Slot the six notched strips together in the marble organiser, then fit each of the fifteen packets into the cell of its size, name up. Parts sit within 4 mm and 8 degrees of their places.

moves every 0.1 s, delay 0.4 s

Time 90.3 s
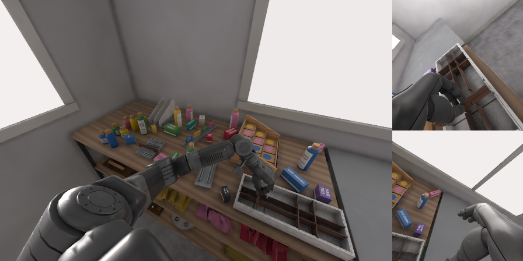C536 R621547308500600500567500574096t515488623i521606624m504606625r487607622l472604602e614532218 L559637336505600498412505547000t515459624i524445625m506446626r490457556l478458551e463606333 E542536

L502497499
L501497500
hold
L498499500
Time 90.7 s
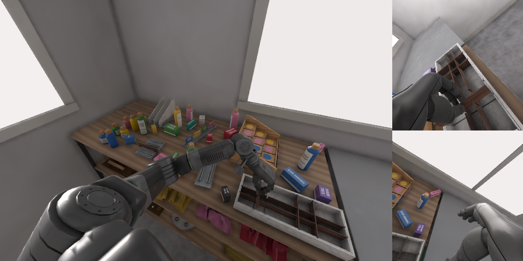C536 R621547308500600500567500574096t515488623i521606624m504606625r487607622l472604602e614532218 L559637335503600498412504547000t515459624i524445625m506446626r490457556l478458551e464605333 E542536

hold
Lt500480491i497510496m500511494
hold
hold
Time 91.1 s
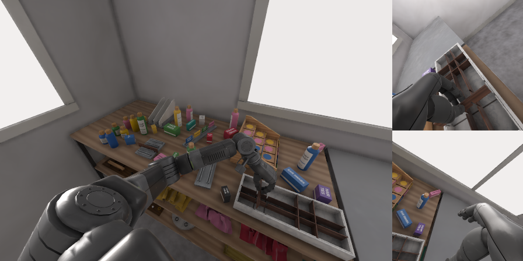C536 R621547308500600500567500574096t515488623i521606624m504606625r487607622l472604602e614532218 L560636335502600498412503547000t515459624i524445625m506446626r490457556l478458551e465605334 E542536

L498499499501501498500
L495499499501502495500
L493499499501503494500
L495499499501502496500
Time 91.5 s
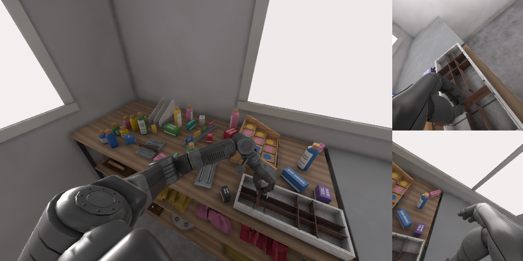C536 R621547308500600500567500574096t515488623i521606624m504606625r487607622l472604602e614532218 L559636336502600498412503547000t515459624i523445625m508446625r490457556l478458551e465605334 E542536

L497500499
L500501499501500499500
L500503498502500499500
L500503498502500499500
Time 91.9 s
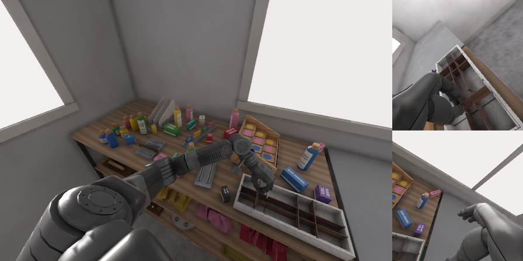C536 R621547308500600500567500574096t515488623i521606624m504606625r487607622l472604602e614532218 L558636335508600499413507549000t514459624i523445625m508446625r490457556l478458551e462606333 E542536

L500502498
L499502498
L499502498499501500500
L499502498498502501500
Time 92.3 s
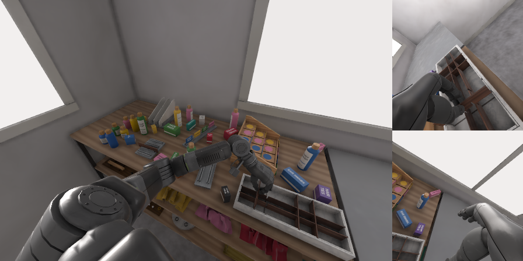C536 R621547308500600500567500574096t515488623i521606624m504606625r487607622l472604602e614532218 L558637335509600501413507549000t514459624i523445625m508446625r490457556l478458551e461606333 E542536

L500501499498502501500
L501502500498502502500
L501503500498501501500t501479492m497512494
L500504501498500501500
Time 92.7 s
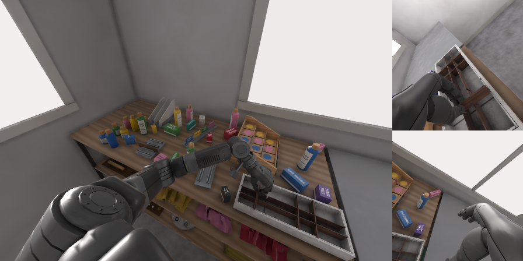C536 R621547308500600500567500574096t515488623i521606624m504606625r487607622l472604602e614532218 L558638335509600501414508550000t514459624i523445625m508446625r490457556l478458551e461607332 E542536

L499504501
L499503500499499500500m500510494
L499502500500499500500
hold
